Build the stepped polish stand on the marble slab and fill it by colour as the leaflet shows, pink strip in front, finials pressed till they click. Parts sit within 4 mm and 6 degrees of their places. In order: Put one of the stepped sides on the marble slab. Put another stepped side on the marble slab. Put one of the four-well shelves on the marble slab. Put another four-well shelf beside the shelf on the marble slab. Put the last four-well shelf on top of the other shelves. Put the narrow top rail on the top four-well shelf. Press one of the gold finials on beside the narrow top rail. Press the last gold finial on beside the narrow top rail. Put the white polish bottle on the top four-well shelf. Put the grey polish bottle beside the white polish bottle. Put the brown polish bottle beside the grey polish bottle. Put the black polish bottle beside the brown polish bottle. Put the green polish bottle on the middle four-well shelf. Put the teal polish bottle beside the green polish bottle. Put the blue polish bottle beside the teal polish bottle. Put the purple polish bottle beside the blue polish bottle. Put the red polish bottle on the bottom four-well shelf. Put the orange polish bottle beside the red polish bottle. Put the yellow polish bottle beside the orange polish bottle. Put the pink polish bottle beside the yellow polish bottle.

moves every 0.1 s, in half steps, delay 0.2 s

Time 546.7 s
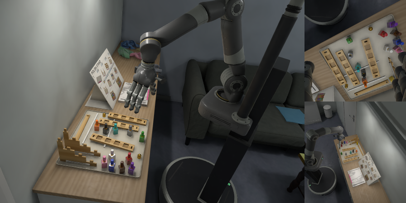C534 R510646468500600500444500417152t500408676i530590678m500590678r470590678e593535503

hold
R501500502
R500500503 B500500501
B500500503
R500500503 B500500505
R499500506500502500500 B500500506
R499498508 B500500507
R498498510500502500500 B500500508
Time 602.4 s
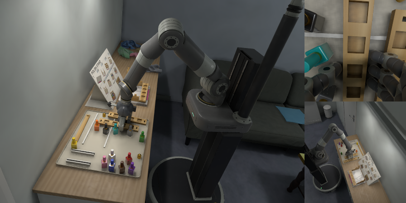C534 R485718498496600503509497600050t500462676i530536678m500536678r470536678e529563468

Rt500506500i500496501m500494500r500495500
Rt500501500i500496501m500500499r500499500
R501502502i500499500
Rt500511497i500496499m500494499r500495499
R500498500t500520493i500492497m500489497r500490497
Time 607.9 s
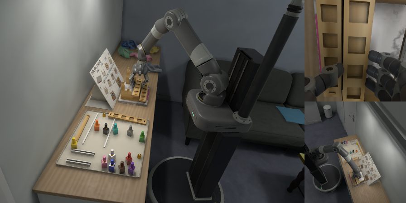C534 R502704600496600500400496506041t500467676i530531678m500531678r470531678e542565541

R500498500t500499500i500501500m500501500r500501500
R500494500t500498500i500502500m500502500r500502500
R502480499t500497500i500503500m500503500r500503500
R502462499500498500500t500496500i500504500m500504500r500504500
R499434493500490500500t500495500i500504500m500505500r500505500
R496412480500480500500t500497500
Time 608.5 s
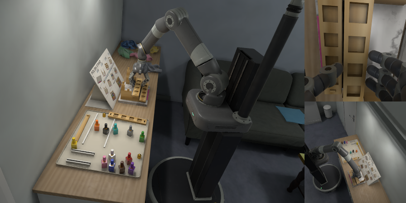C534 R502700600496600500400496506047t500464676i530534678m500534678r470534678e543562540

R493410454500468500500m500502500r500502500
R491422425500458500500
R488456402502450499500
R486492388502446499500
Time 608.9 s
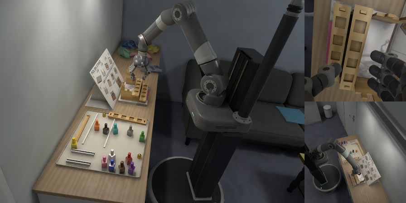C534 R501681590495600500402495482053t500461676i530537678m500537678r470537678e552550530

R484518385500444497500
R485530386500442497500
R485536386500440500500
R486536388500440500500
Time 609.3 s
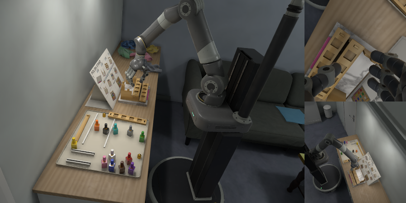C534 R497683565496600500418497442053t500461676i530537678m500537678r470537678e554544522

R486536388500442500500
R486538388501444502500
R486538388501448502500
R488538389500452500500
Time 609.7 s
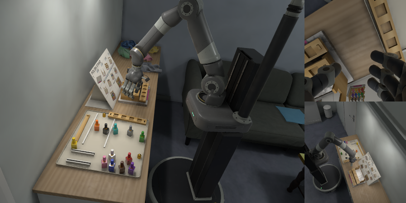C534 R494691540496600499452497412053t500461676i530537678m500537678r470537678e552544516

R488542402498458501500
R491548422498466501500
R495548455498478501500
R498540481498488501500
